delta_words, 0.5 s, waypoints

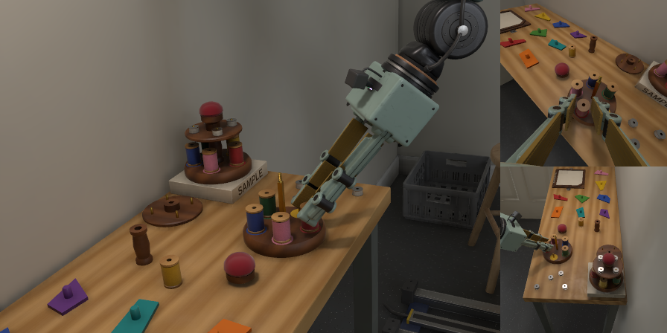R 59 419 807, -65 76 -9, -13 0 99, 36. Camera 487, -4 39 92, 100 9 0

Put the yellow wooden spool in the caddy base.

R up 34 tipaway 0 close 1
